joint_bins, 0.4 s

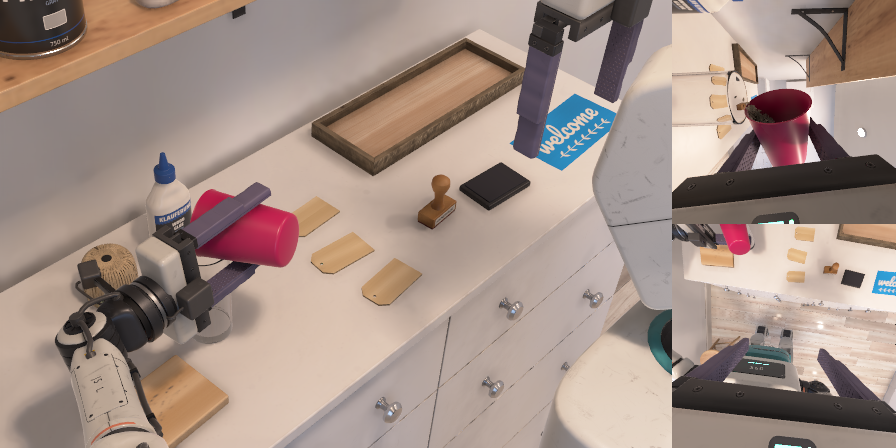R joints 169 9 -123 65 -16 115 -131, 296 -76 430, 0 0 -100, 0 -100 0, 128. L joints 102 44 -122 72 28 65 -15, 573 92 203, 7 -100 4, 10 5 99, 76. Torso joints 368. Camera -77 648 980, 51 -54 -67, -70 -71 3

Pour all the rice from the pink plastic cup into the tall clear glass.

128 128 128 128 128 128 128 255 126 126 129 124 133 132 140 145 128
